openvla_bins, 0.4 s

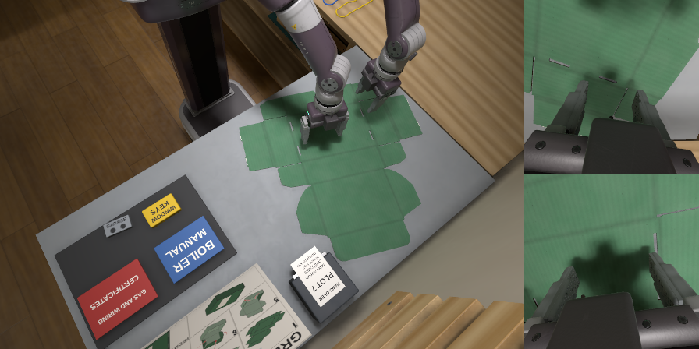R 174 -117 827, 7 47 88, -97 23 -5, 94. L 312 -225 846, -3 32 95, -41 -87 28, 60. Base. Camera 1607, 3 -34 -94

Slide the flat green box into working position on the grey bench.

129 138 151 128 128 128 255 127 158 161 126 136 157 163 128 128 128
